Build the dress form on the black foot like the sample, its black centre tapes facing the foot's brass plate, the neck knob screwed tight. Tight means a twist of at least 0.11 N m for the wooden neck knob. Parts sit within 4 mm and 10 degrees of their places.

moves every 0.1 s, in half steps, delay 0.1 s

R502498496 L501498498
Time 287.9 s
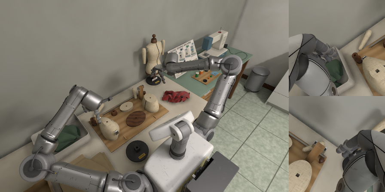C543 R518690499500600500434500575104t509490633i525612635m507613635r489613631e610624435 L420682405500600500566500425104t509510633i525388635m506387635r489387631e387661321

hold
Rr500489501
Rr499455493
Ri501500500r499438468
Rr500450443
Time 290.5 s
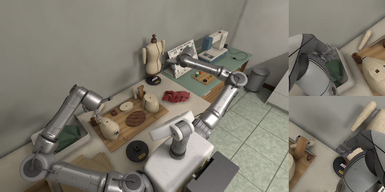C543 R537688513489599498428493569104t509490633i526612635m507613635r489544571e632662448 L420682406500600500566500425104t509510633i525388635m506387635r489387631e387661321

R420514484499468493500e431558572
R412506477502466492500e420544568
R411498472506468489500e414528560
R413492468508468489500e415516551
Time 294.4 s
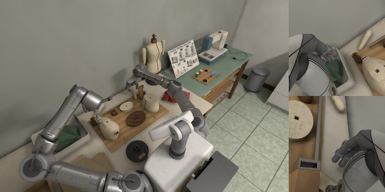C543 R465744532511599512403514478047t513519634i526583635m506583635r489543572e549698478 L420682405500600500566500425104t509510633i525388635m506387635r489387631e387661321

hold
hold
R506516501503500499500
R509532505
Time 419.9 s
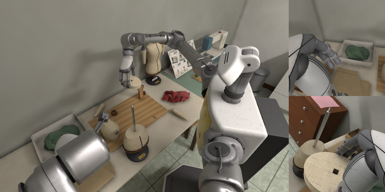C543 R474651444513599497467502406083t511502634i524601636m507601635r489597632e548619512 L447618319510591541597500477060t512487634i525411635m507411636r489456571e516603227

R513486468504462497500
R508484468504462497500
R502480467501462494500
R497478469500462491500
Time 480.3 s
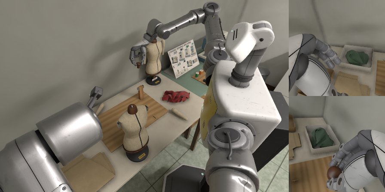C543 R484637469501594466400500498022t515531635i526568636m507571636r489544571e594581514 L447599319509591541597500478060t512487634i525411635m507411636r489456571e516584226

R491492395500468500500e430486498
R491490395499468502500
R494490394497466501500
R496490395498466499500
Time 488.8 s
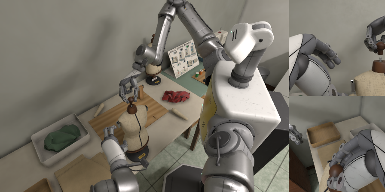C543 R478640393517578440402517494018t516534635i527567635m507569636r489544571e539557490 L466652350504559581565560454060t512487634i525411635m507411636r489456571e509604226

R503500504491502495500
R504498502
hold
hold
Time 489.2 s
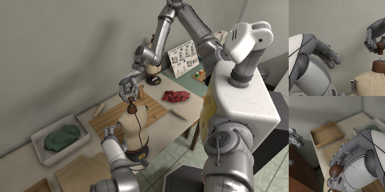C543 R477640393519573435402520494018t516534635i527567635m507569636r489544571e540560493 L466652350504559581565560454060t512487634i525411635m507411636r489456571e509604226

hold
hold
R504500502
hold
hold
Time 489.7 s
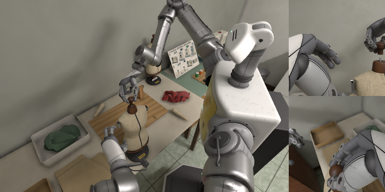C543 R478640393519573435402520494018t516534635i527567635m507569636r489544571e540560493 L466652350504559581565560454060t512487634i525411635m507411636r489456571e509604226

hold
R504502500
R505506498
R504508497503500499500
R504506497
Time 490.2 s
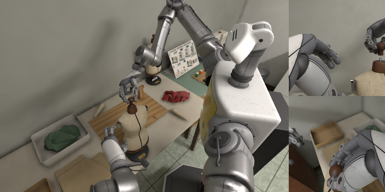C543 R478641392519573435402520495018t516534635i527567635m507569636r489544571e539561493 L466652350504559581565560454060t512487634i525411635m507411636r489456571e509604226

R504502497502500501500
hold
hold
R504500502
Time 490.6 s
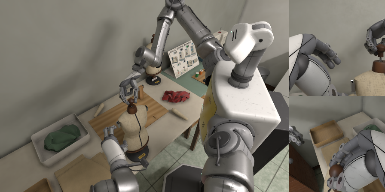C543 R478642392519574436402520495018t516534635i527567635m507569636r489544571e538561493 L466652350504559581565560454060t512487634i525411635m507411636r489456571e509604226

hold
hold
R502500501
hold
R502502501
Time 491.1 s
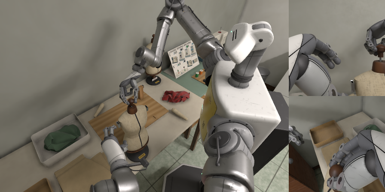C543 R478642392519574436402520495018t516534635i527567635m507569636r489544571e538562493 L466652350504559581565560454060t512487634i525411635m507411636r489456571e509604226

R504504502
R504504502
R504504502
hold
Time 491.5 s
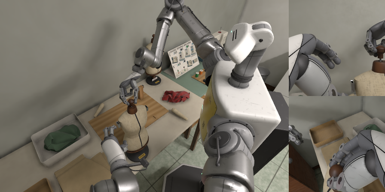C543 R478643392519574436402521495018t516534635i527567635m507569636r489544571e537563493 L466652350504559581565560454060t512487634i525411635m507411636r489456571e509604226

hold
hold
R504502502
R504504502
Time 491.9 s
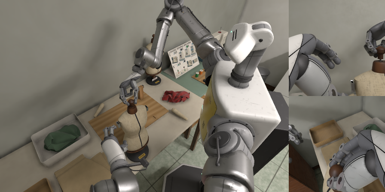C543 R478643392519574436402521495018t516534635i527567635m507569636r489544571e537563493 L466652350504559581565560454060t512487634i525411635m507411636r489456571e509604226

R502504501
R502504501500502500500
R504502502500510500500
R506502501500520500500e496516507
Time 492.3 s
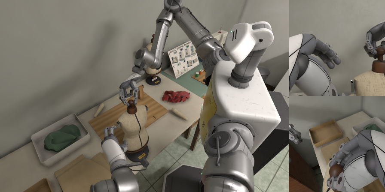C543 R477644392518574436402520496018t516534635i527567635m507569636r489544571e537564494 L466652350504559581565560454060t512487634i525411635m507411636r489456571e509604226

R506502501500526500500
R506502501500528500500
R506502501500528500500e491482484
R506502501500526500500e489444458
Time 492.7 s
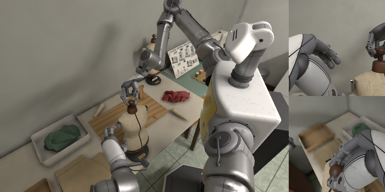C543 R478644392507574433403520513018t516534635i527567635m507569636r489544571e536568495 L466652350504559581565560454060t512487634i525411635m507411636r489456571e509604226

R504502500500520500500e489434449
R504502500501516498500e491446454
hold
R505500503500504500500
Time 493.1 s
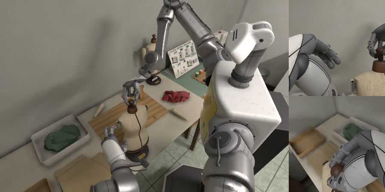C543 R477644392497574433406521526016t516535635i526565635m507569636r489544571e535557487 L466652349504558581565560454060t512487634i525411635m507411636r489456571e509604226

hold
hold
hold
hold
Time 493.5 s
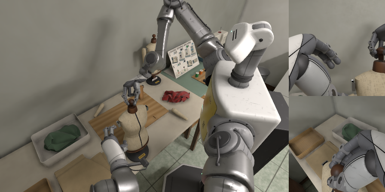C543 R478644392497574433406520527016t516535635i526565635m507569636r489544571e535556487 L466652350504559581565560454060t512487634i525411635m507411636r489456571e509604226

Rt500499500i499496499m500497499e498492492
R502500501503498499500i500499500m500499500
R502498501504496500500t500501500i500501500m500501500e497494494
R502498501506494501500t500501499e498500499
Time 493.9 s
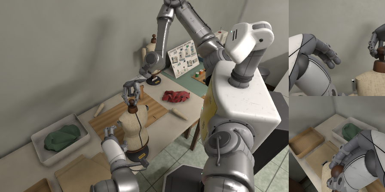C543 R478644392498575434406520526018t516533635i526564635m507569636r489544571e535554485 L466652350504559581565560454060t512487634i525411635m507411636r489456571e509604226

R504496502513488505500t500501500i500502500m500502500
R502494501521482507500t500499500i500502500e499476477
R503492499527478508500t500497500i500504500m500503500e498472471
R502494496527478508500t499493499i500507500m500506499e496472470
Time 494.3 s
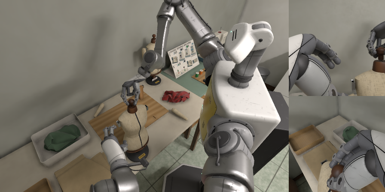C543 R477644392501582443403515519020t516533635i526567635m507571636r489544571e535552483 L466652350504559581565560454060t512487634i525411635m507411636r489456571e509604226

R502492496527478508500t499491499i500510500m500508499e495470468
R503494499527476508500t498490500i500511501m500509500e495472468
R503494499527476508500t499493500e496472466
R504494497527478508500
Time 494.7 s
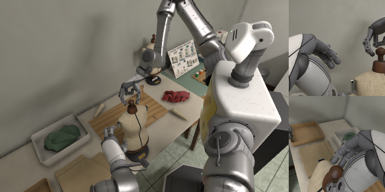C543 R478644392504592460400507504042t514522634i526580635m507581635r489544571e534546477 L466652349504558581565560454060t512487634i525411635m507411636r489456571e509604226

R504494497527478508500m499500500
R504494497527476508500m500499500
R504494497527476508500
R505496498527478508500
